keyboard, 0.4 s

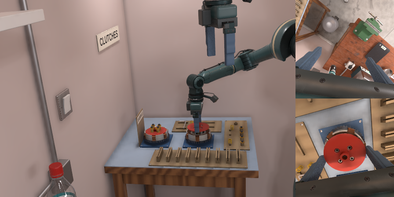R 171 645 1502, 1 100 0, -22 0 -98, 99. L 158 187 850, 0 100 0, 18 0 -98, 110. Base. Camera 724, -3 31 95, 100 9 0

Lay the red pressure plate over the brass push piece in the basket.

R> f10 w1 x10
